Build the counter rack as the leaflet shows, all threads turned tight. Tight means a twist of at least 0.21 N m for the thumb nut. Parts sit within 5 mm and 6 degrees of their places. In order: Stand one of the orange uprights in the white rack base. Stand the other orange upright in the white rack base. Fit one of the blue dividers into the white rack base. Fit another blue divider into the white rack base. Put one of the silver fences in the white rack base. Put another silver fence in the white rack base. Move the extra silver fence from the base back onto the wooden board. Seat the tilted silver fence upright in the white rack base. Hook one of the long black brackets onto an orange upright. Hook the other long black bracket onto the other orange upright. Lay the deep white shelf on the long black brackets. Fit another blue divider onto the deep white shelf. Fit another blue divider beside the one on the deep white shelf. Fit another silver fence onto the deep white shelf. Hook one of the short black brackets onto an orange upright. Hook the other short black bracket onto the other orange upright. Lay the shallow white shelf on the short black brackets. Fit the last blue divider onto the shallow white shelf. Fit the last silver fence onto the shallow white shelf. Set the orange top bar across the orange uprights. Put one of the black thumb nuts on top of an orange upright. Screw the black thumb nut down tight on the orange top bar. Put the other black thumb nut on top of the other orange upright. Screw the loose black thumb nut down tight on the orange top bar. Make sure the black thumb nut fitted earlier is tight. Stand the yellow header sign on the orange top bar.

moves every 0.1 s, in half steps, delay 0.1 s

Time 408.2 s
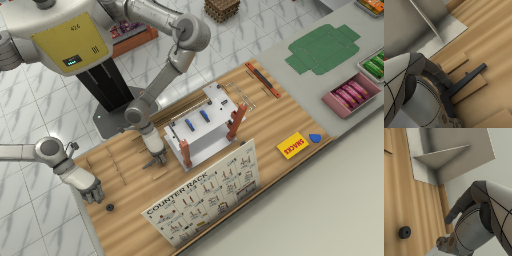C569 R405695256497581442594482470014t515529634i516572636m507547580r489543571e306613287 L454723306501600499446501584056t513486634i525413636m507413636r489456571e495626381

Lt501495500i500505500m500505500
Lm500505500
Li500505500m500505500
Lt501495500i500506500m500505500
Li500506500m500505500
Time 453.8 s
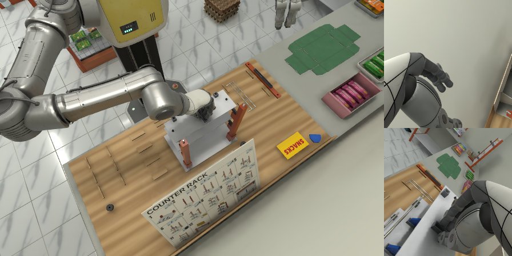C569 R502662325516599496579490561010t516537634i522563636m507562635r489557632e389607298 L544579343517595474508525597058t513486634i526413636m507412635r489457571e556546467

Rt499496500i500505500m500506500r500505500
Rt499492500i501509499m500510500r500508499
Rt499491500i502507499r500508499
Rt499492500m499504500r500509500
Rt499494501i502500500r500507501
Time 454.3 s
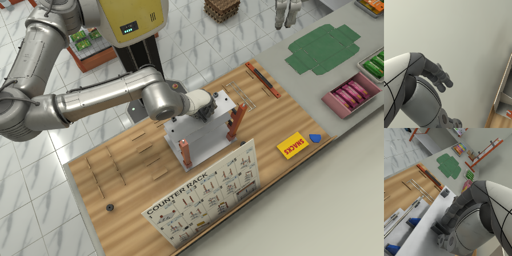C569 R502662326516599496579490561020t516533633i522569635m507569635r489563631e390607298 L544579343517595474508524597058t513486634i526413636m507412635r489457571e556546467

hold
Rr500502500
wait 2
Lt501497500i500496499m500499500
Rt500498501 Lt504476501i501484499m500487502r500501507
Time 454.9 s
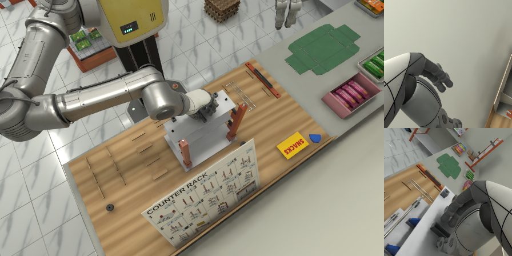C569 R502662326516599496579490561026t515529634i525570635m506571635r488571631e390607298 L544579343517595474508525597058t513486634i526413636m507412635r489457571e556546467

Lt509446493i502456488m499460499r498491536
Lt515424475i503447478m498438485r495447558
Rt500498501 Lt514434468i501459478m498444479r492399535
Lt509462475i501479485m499468482r492401500
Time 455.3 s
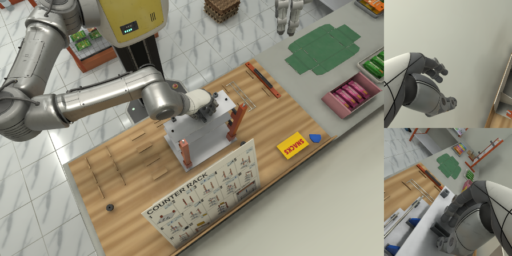C569 R502662326516599496579490561025t515529634i525570635m506571635r488571631e390607298 L544579343517595474508525597049t521437629i528372626m506373635r487447610e556546467

Rt500499501 Lt503487489i500490491m499488490r498442479
Li501496497m500499498r500483487
Lt500502501i501506506m500526515r502507505
Lt499506500i502519515m500586513r504558519
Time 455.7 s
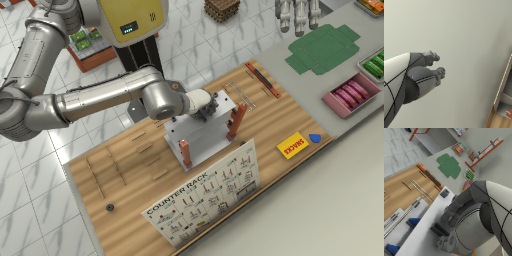C569 R502661326516599496579490561025t515530635i525570635m506571635r488571631e390606298 L544579343517595474508525597040t529400606i529349609m505340616r481349611e556546467

Lt498511498i503521515m501611470r507603492
Lt498512497i502521513m501583441r507594448
Lt499508498i501513507m501532446r504550439
Rt500498500 Lt499505500i500509505
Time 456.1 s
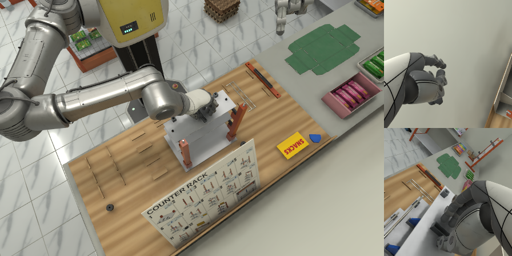C569 R502661325515599496579490561025t515530635i525570635m506571635r488571631e390606298 L544579343517595475508524597000t528409604i532371626m506454597r488451606e556546467

Li499505502m500500494
Lt500502500m500500497r500499493
R496490502500502500500e500488502 L504492500t500502501
R494472503500506502500 L512480501t500501500
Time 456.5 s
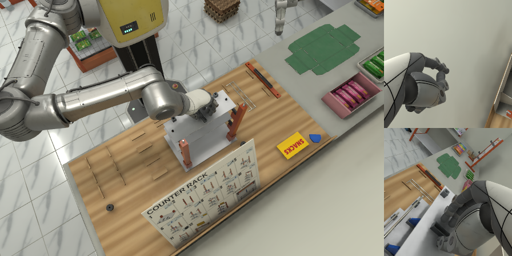C569 R502661325515599496579490561025t515530634i525570635m506571635r488571631e390606298 L544579343517595474508525597000t527414603i531381631m505458576r489460567e556546467

R490450503497514506500t500501499 L528496501500496502500t500501500m500500497
R486434500495522511500 L546536501500492502500
R479434490494528515500 L558576501500488502500e526522499
R473438475494530517500t500501500 L563592499500488504500m501500497e526526499
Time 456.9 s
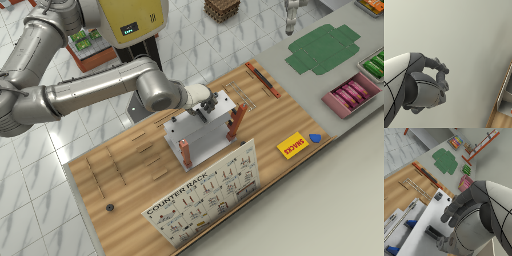C569 R500653325510599492584495553025t515530634i525570635m506571635r488571631e388598300 L550581342517595475505524597000t527414602i531381631m505457574r489459564e557549467

R462446461494532517500 L561596499500488504500e527532495
R455458453494532517500 L559598499500488504500e529538493
R452466444494532517500 L557594498500488504500m500500497
R452474442494532517500 L557594498498488502500e536552488
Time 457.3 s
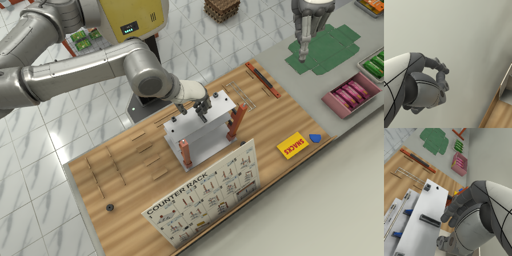C569 R492642317495599488594508532024t515531634i525570635m506571635r488571631e384586302 L564601342516596477495524597000t527414602i531381631m506457573r489459564e563555467

R452478440494532517500 L557596498498488502500e536556486
R454482440492530519500 L557596498500488504500
R455484438492530519500 L558594501500488504500m500500497
R453484438494532519500 L558594501500488504500
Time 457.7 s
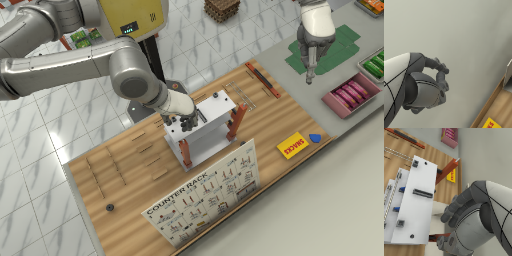C569 R482637304480597486597522509024t515531634i525570635m506571635r488571631e380581305 L576622341515596478486524596000t527414602i531381631m505457572r489459564e570566465

R451484438494532517500 L558596501498488504500
R450484440492530517500e499480508 L557594498498488502500
R454484442492528517500 L557594498500488502500m501500498
R462482449494526515500 L557594498500488504500
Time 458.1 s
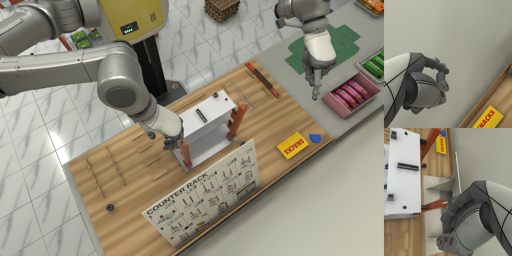C569 R472634291464593489593534486024t515531634i525570635m506571635r488571631e377577306 L589643341515597479477524594000t527414602i531381631m505457571r489459564e575577462

R466486460495520511500 L557596498498488504500e522560470
R473488471495512507500 L557594498498488504500
R480490482 L557594498500488502500m500500499
L559594499500486502500
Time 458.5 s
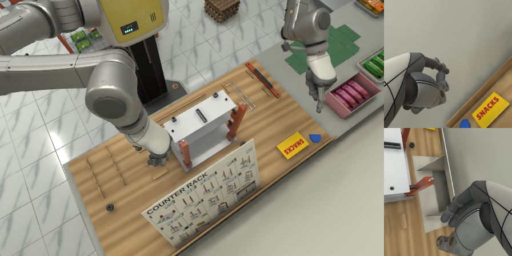C569 R464631282455589492587541471024t515531634i525570635m506571635r488571631e377575307 L602663340513597480468523592000t527414602i531381631m506457570r489459564e580589457

R496498500500500502500 L559594499498486502500
L559594499498488504500
R500498502500500500500 L557594498498488504500
L555594496498488502500
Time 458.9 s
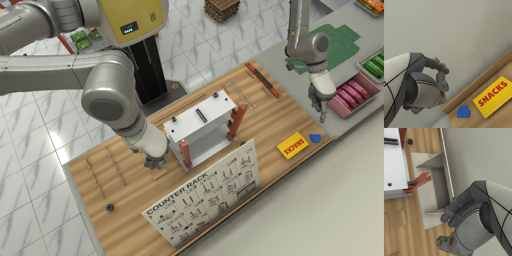C569 R463630281454588492586542470024t515531634i525570635m506571635r488571631e377575307 L614684340512598482459522589000t527414602i531381631m506457570r489459564e583604451

R496500500 L551592496500488502500
L547588495500488502500
L539580496498490502500
L527570497498492500500e490572465
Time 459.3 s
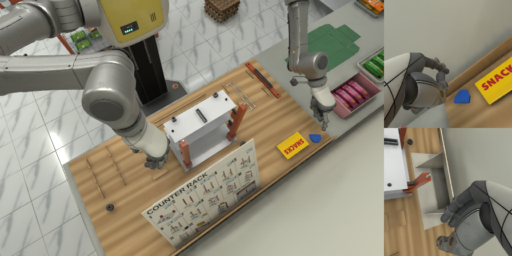C569 R463630281454589492586541470024t515531634i525570635m506571635r488571631e377575307 L626705339511598483451520585000t527414602i531381631m506457570r489459564e583621445

L515554496498494500500
L504538496
R496498502 L500522498
hold
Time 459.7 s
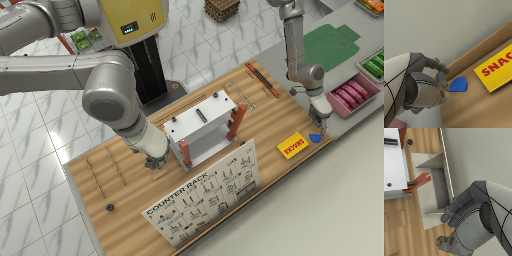C569 R463630281454589492586541470024t515531634i525570635m506571635r488571631e377575307 L630717338510598483447520583000t527414602i531381631m506457570r489459564e581633441

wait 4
L498496502
hold
hold
hold
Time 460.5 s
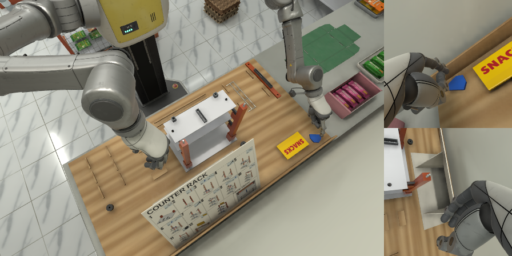C569 R463630281454589492586541470024t515531634i525570635m506571635r488571631e377575307 L630719338511598482447521582000t527414602i531381631m506457570r489459564e581634440

L498510498
L498522496
L498530496
L498528498
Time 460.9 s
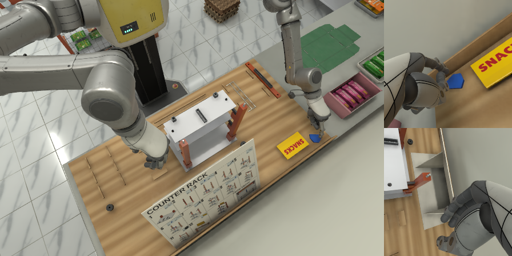C569 R463630281454589492586541470024t515531634i525570635m506571635r488571631e377575307 L630721337511598482447521582000t527414602i531381631m506457570r489459564e580637439

L498522500
L498512502
hold
hold
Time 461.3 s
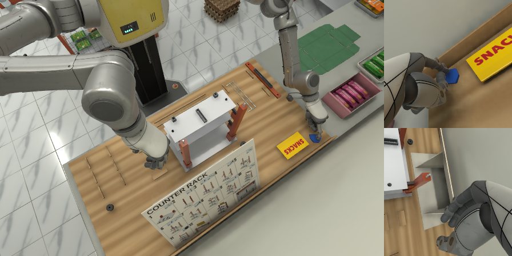C569 R463630281454589492586541470024t515531634i525570635m506571635r488571631e377575307 L631726337511598482447521582000t527414602i531381631m506457570r489459564e578642438

hold
L498498502
L498500502
L498500502
hold
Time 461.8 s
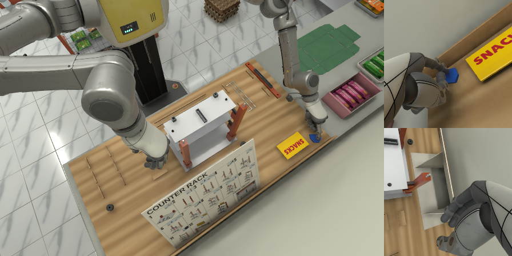C569 R463630281454589492586541470024t515531634i525570635m506571635r488571631e377575307 L630727337511598482447521582000t527414602i531381631m506457570r489459564e578642438

hold
L498498502
L498500502
hold
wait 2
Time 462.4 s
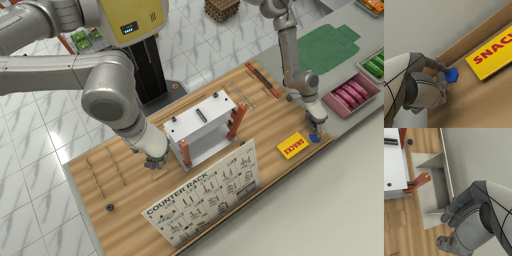C569 R463630281454589492586541470024t515531634i525570635m506571635r488571631e377575307 L631727337511598482447521582000t527414602i531381631m506457570r489459564e578643438

hold
hold
L498500502
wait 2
L496498502
Li501501500
hold
L498500502
Li500501501
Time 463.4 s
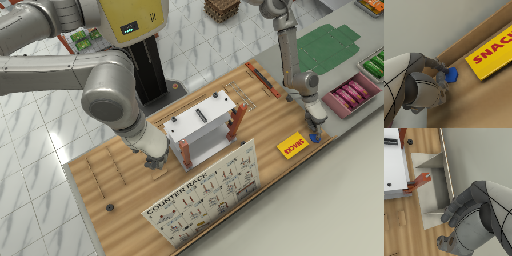C569 R463630281454589492586541470024t515531634i525570635m506571635r488571631e377575307 L631728337511598482447521582000t527414602i531381631m506457570r489459564e578643438

hold
hold
L498502502
L496504504
L488502513
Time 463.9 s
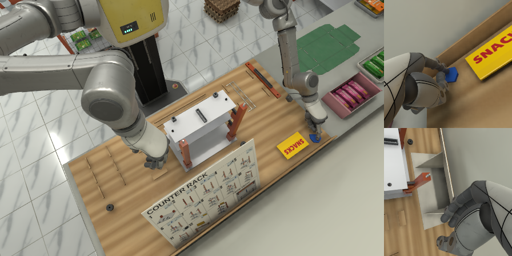C569 R463630281454589492586541470024t515531634i525570635m506571635r488571631e377575307 L631728337511598482447521582000t527414602i531381631m506457570r489459564e578644438

L483502522
L481502528
L476500532
L476500533i500504501
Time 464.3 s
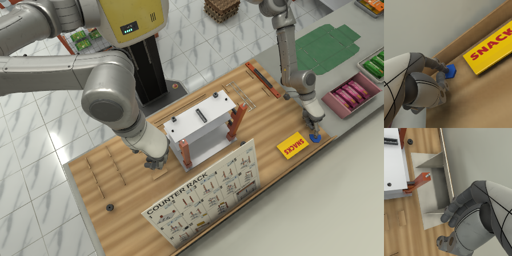C569 R463630281454589492586541470024t515531634i525570635m506571635r488571631e377575307 L629728339511598482447521582000t527414602i531379630m506457570r489459564e579644443

L476502532
L476500532i499505502
L476500532i500502501
L478496530i500499500
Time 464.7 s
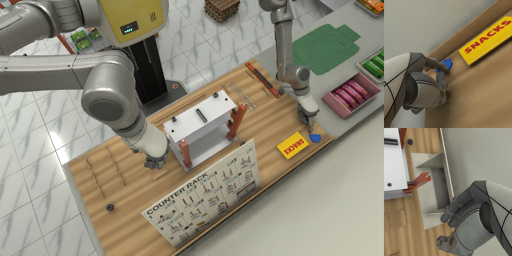C569 R463630281454589492586541470024t515531634i525570635m506571635r488571631e377575307 L624728346511598482447521582000t527414602i531382631m506457570r489459564e580644451

L476498530
L476498532e503492523
L478498530
L481496528
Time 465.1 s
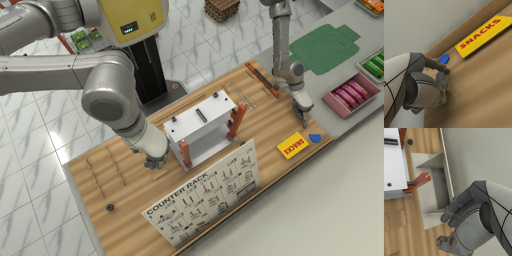C569 R463630281454589492586542470024t515531634i525570635m506571635r488571631e377575307 L619728353511598482447521582000t527414602i531381631m506457570r489459564e580643459

L483498522
L488498513
hold
L498498502
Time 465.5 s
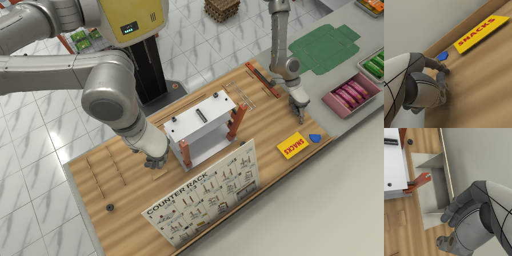C569 R463630281454589492586541470024t515531634i525570635m506571635r488571631e377575307 L616728357511598482447521582000t527414602i531381631m506457570r489459564e580642463

L498498502
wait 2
L498498502
L498500502
hold
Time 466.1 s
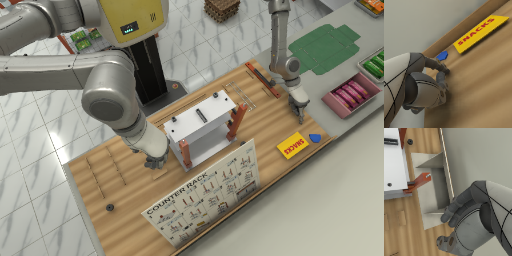C569 R463630281454589492586541470024t515531634i525570635m506571635r488571631e377575307 L616728358511598482447521582000t527414602i531381631m506457570r489459564e580642463

hold
hold
L502482496
L508468487
L524464467
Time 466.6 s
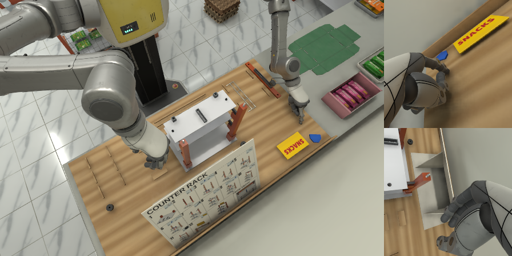C569 R463630281454589492586541470024t515531634i525570635m506571635r488571631e377575307 L616728358511598482447521582000t527414602i531381631m506457570r489459564e581642463

L540472448
L552480431
L557490424
L555496428
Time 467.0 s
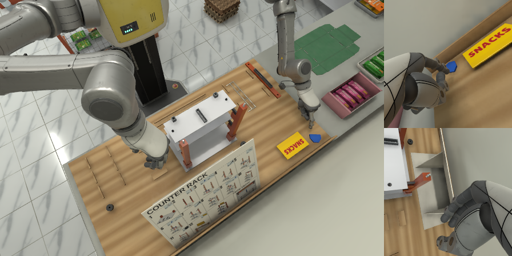C569 R463630281454589492586541470024t515531634i525570635m506571635r488571631e377575307 L625722347511598482447521582000t527414602i531381631m506457570r489459564e581638452

L547500439
L529514461
L512526479
L503528494
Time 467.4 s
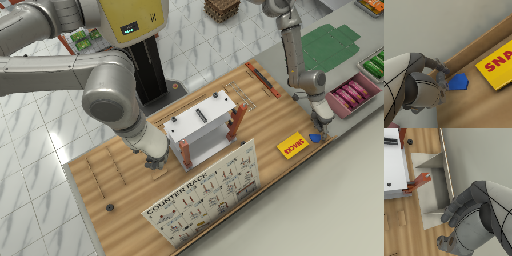C569 R463630281454589492586541470024t515531634i525570635m506571635r488571631e377575307 L635724334510598482447520583000t527414602i531381631m506457570r489459564e578639433

L500518500
hold
hold
hold
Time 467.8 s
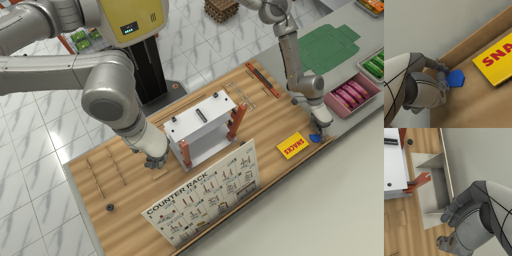C569 R463630281454589492586541470024t515531634i525570635m506571635r488571631e377575307 L636728333511598482447521582000t527414602i531382631m506457570r489459564e576644430

L489500509
L482500514
L480500518
L478498520
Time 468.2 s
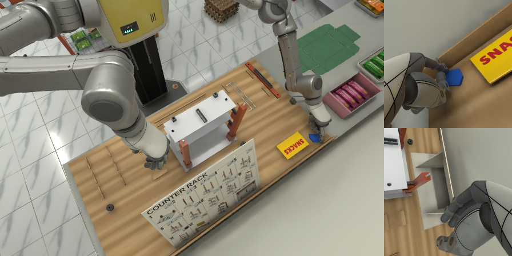C569 R463630281454589492586541470024t515531634i525570635m506571635r488571631e377575307 L635729334511598482447521582000t527414602i531381631m506457570r489459564e576645433

L478498520
L478498518
L478498516500500500500
L480498514
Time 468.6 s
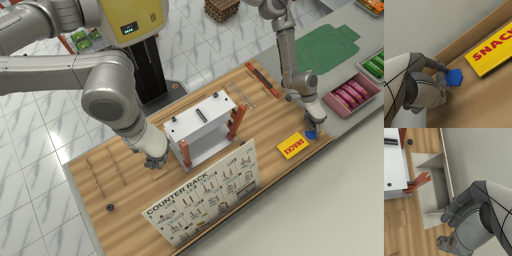C569 R463630281454589492586541470024t515531634i525570635m506571635r488571631e377575307 L630728338511598482447521582000t527414602i531381631m506457570r489459564e578645440

L487498509
hold
hold
hold
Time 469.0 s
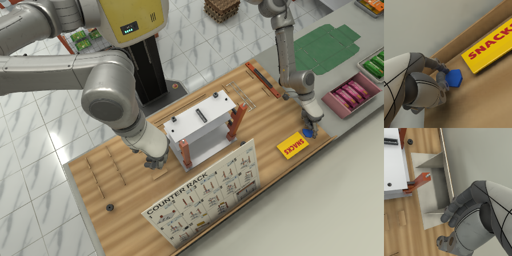C569 R463630281454589492586541470024t515531634i525570635m506571635r488571631e377575307 L628729340512598482447521582000t527414602i531381631m506457570r489459564e578645443

L491496509
L484496518e505492507
L481498522e505492513
L479498522e502498518
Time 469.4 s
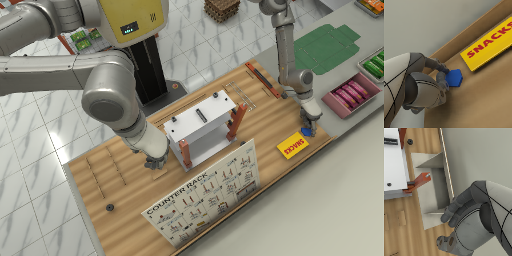C569 R463630281454589492586541470024t515531634i525570635m506571635r488571631e377575307 L626728342512598482447521582000t527414602i531381631m506457570r489459564e579644445

L479498524e501502522
L479496522e502502520
L480498520e502502514
L482498518e500504514
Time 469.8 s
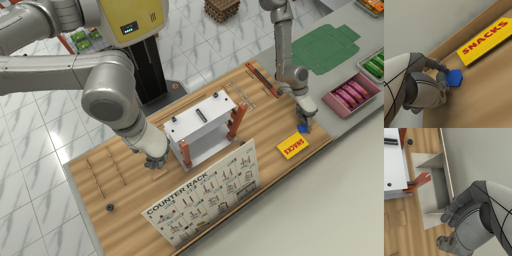C569 R463630281454589492586541470024t515531634i525570635m506571635r488571631e377575307 L622728346512598482447521582000t527414602i531381631m506457570r489459564e580644451

hold
L495498506
hold
hold
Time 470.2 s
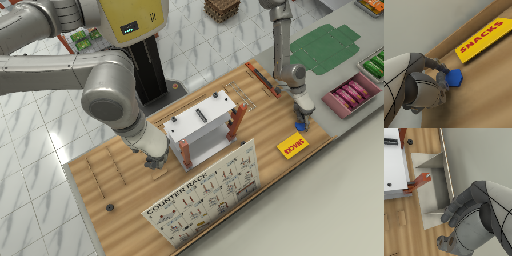C569 R463630281454589492586541470024t515531634i525570635m506571635r488571631e377575307 L621728348511598482447521582000t527414602i531381631m506457570r489459564e580644454

hold
hold
L493496509
L488496517
L484498520
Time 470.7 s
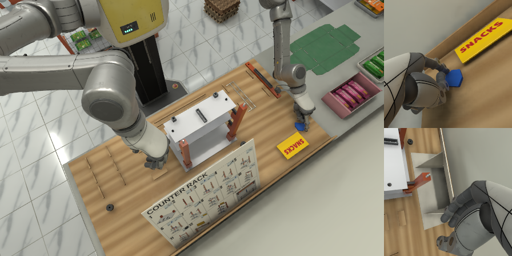C569 R463630281454589492586541470024t515531634i525570635m506571635r488571631e377575307 L621728348511598482447521582000t527414602i531381631m506457570r489459564e580644454

L482500520
L483498522
L483498522
L484498520
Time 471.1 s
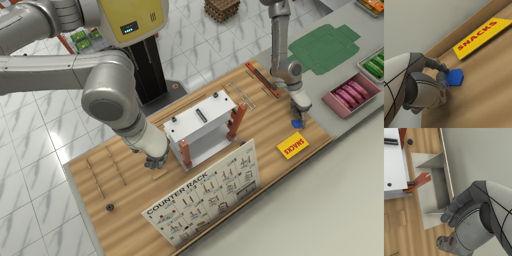C569 R463630281454589492586541470024t515531634i525570635m506571635r488571631e377575307 L618728352511598482447521582000t527414602i531381631m506457570r489459564e580644459

L486498517
L491498511
hold
hold
